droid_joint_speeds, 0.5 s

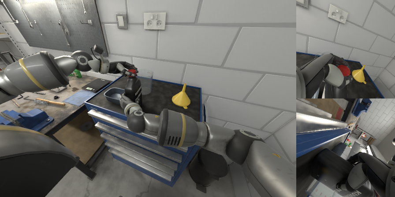R joints 75 -1 -91 102 -9 -59 -3, 519 259 1047, 97 11 -24, -11 99 -1, 49, tips 11 10 105, 18 72 107, 3 72 105, -11 72 102, -23 74 92. L joints 59 84 -44 116 110 -32 49, 550 252 1174, 12 -86 -49, -99 -13 -1, 15, tips 16 -28 103, 23 -53 103, 2 -58 105, -9 -40 51, -18 -35 43. Torso joints 256. Camera 180 33 1368, 73 30 -62, 38 -93 0

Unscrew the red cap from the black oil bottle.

[0.00, 0.00, 0.00, 0.00, 0.00, 0.00, 0.00, 0.57, 0.000, 0.000, 0.000, 0.000, 0.000, 0.000, 0.000, 0.000, 0.000, 0.000, 0.000, 0.000, 0.000, 0.000, 0.000, 0.00, 0.05, -0.01, 0.46, -1.92, -0.24, 2.16, 1.00, 0.000, 0.000, 0.000, 0.000, 0.000, 0.000, 0.000, 0.000, 0.000, 0.000, 0.000, 0.000, 0.000, 0.000, 0.000, 0.000]
